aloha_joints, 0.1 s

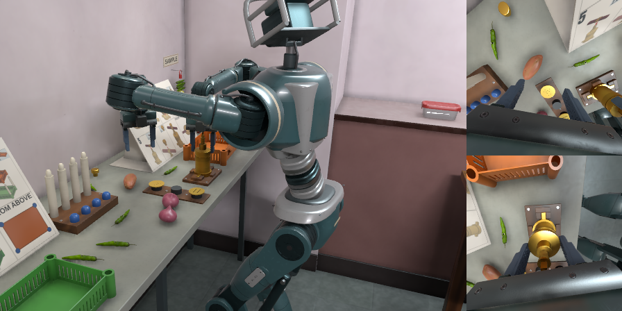R joints 92 23 -95 116 89 -85 163, 350 -32 112, 0 0 -100, -94 -34 0, 59. L joints 103 32 -106 92 101 -81 -156, 493 136 145, 0 -1 -100, -55 -84 1, 76. Torso joints 384. Base. Camera -433 1170 642, 45 -82 -36, -87 -49 3
[1.800, 0.561, -1.843, 1.604, 1.768, -1.410, -2.720, 0.69, 1.600, 0.399, -1.663, 2.017, 1.560, -1.488, 2.841, 0.54, 0.384, 0.000, 0.000, 0.000]

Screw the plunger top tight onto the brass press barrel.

[1.800, 0.561, -1.843, 1.604, 1.768, -1.410, -2.719, 0.69, 1.600, 0.399, -1.663, 2.017, 1.560, -1.489, 2.858, 0.66, 0.384, 0.000, 0.000, 0.000]
